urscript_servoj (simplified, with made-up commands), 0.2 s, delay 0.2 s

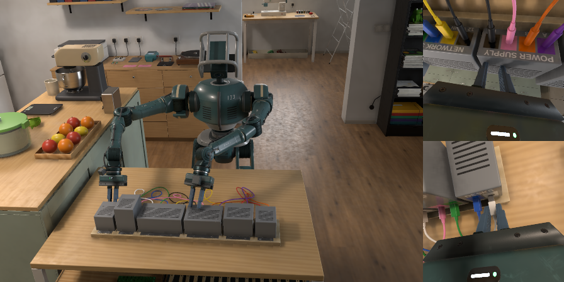R joints 87 56 -100 68 85 -48 17, 638 -432 57, 53 0 -85, -2 -100 -2, 13. L joints 88 -8 -96 36 69 -52 -140, 707 -62 106, 63 -16 -76, 24 97 0, 25. Torso joints 304. Base. Camera 1988 154 1020, -89 -10 -44, -9 100 -4
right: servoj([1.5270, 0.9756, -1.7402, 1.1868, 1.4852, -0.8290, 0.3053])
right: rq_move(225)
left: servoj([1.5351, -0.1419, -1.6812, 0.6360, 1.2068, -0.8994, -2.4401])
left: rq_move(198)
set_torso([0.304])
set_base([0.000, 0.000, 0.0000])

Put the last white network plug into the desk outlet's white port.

right: servoj([1.5051, 0.8994, -1.7162, 1.0518, 1.5370, -0.8377, 0.2263])
right: rq_move(255)
left: servoj([1.4800, -0.2062, -1.6705, 0.4920, 1.2457, -0.8753, -2.5333])
set_torso([0.302])
set_base([0.000, 0.000, -0.0005])
